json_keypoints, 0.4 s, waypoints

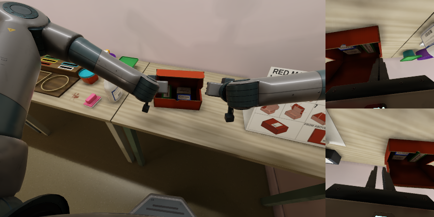R 621 -176 944, 79 0 -61, 4 100 5, 19. L 661 100 913, 81 1 -58, -1 100 -1, 2. Base. Camera 133 8 1351, 64 7 -76, 11 -99 0
{"right": {"points": [525.8, -175.5, 1017.3, 619.8, -194.9, 942.8, 621.5, -156.4, 944.9]}, "left": {"points": [564.1, 99.0, 982.8, 661.3, 110.6, 912.6, 661.6, 89.0, 912.7]}, "base": [0.0, 0.0, 0.000]}

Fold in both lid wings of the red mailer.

{"right": {"points": [557.5, -185.6, 1075.3, 628.7, -197.0, 977.1, 637.4, -157.8, 987.6]}, "left": {"points": [563.4, 99.1, 982.6, 661.4, 109.8, 913.5, 661.7, 89.8, 913.7]}}
